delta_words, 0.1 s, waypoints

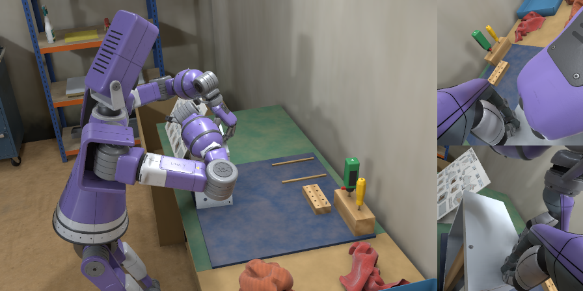R -101 890 1569, 2 100 3, 52 -4 85, 0, tips 14 42 123, 22 51 125, 4 50 125, -12 51 122. L -47 891 1635, -25 96 9, -92 -27 30, 0, tips 13 -46 120, 23 -51 125, 3 -51 126, -13 -51 122. Base. Camera 1999, -3 49 87, 100 6 0

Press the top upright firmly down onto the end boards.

R right 1 down 18 away 4t500503499i499497499m500499500r500501500 L right 1 down 18 near 3 tipaway 0t501491496i499506498m501504498r500499500 B500500500
